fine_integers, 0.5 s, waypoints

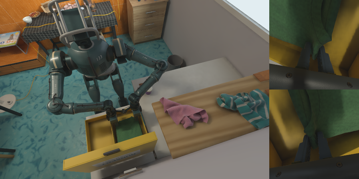R 483 51 800, 34 5 -94, 94 1 35, 16. L 484 206 800, 35 -5 -94, -94 -1 -35, 16. Base. Camera 759 140 1730, -49 12 -86, 28 96 -3
48271,5148,80016,20305,20708,4188,1641,48403,20568,80044,-20466,20462,-4180,1606,0,0,0

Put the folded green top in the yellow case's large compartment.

45009,5210,80879,20468,20878,3929,1635,45088,20517,80862,-20683,20655,-3861,1604,-14,0,0
